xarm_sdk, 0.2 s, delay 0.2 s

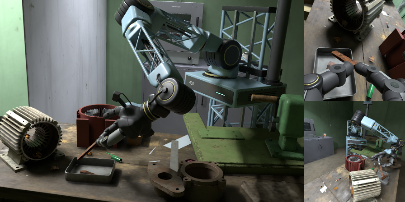R 739 273 112, 49 -63 -60, -66 -72 23, 1, tips 0 -14 174, 30 95 176, 0 11 178, -30 94 176. Camera 1069 1130 505, -48 -83 -28, -87 49 5
arm.set_servo_cartesian([738.7, 272.6, 111.9, 159.3, -49.9, -26.2])
arm.set_gripper_position(5)
arm.move_thumb(0.0, -13.6, 174.3)
arm.move_index(30.3, 94.8, 176.0)
arm.move_middle(0.0, 10.5, 177.6)
arm.move_ring(-30.3, 94.4, 176.2)

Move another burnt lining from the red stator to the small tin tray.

arm.set_servo_cartesian([740.1, 275.2, 61.3, 155.0, -52.2, -19.4])
arm.set_gripper_position(0)
arm.move_thumb(0.0, -9.1, 172.8)
arm.move_index(30.3, 95.3, 176.0)
arm.move_middle(0.0, -1.7, 171.9)
arm.move_ring(-30.3, 94.3, 176.2)
